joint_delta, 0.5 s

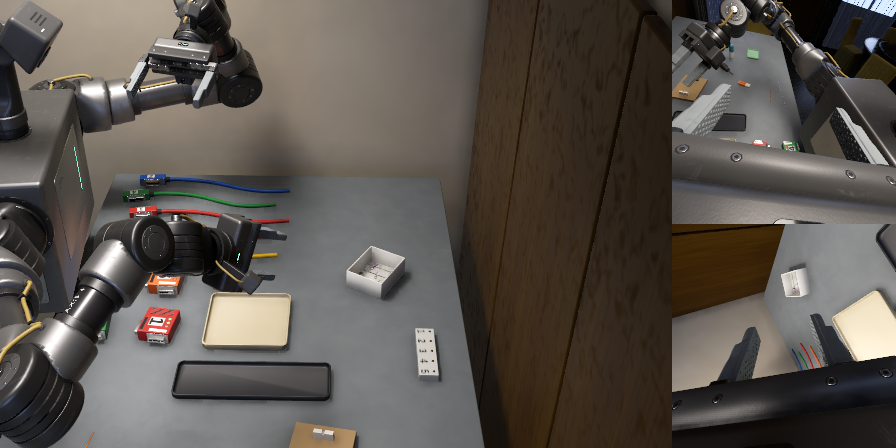R joints 114 75 -82 135 -53 1 25, 490 -271 249, 64 56 -52, -33 -41 -85, 57. L joints 88 14 -20 119 -74 27 -67, 324 -16 416, -32 -90 -29, -95 32 4, 110. Torso joints 636. Base. Camera 469 -1371 1064, 9 82 -57, 99 -11 1

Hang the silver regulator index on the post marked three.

R433232448308484469839474 B500500500
